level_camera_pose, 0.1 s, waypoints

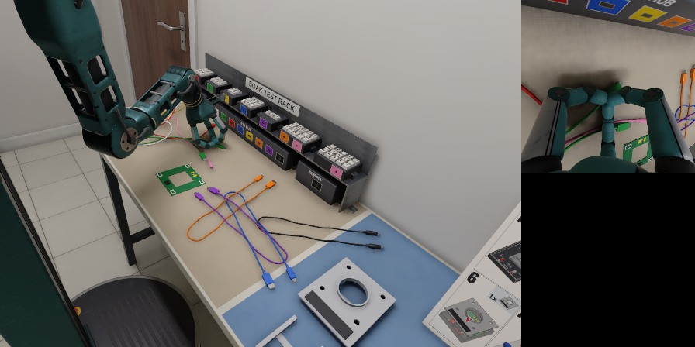R -91 546 859, 45 88 -15, 14 -24 -96, 0, tips 0 -10 136, 5 3 135, -9 5 137. Base. Camera 554, 6 60 80, 100 -9 0
R477637465545588485514476404000t500500500i500500500m500500500 B500500500

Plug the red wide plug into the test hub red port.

Rt500502498i499500498m504498496
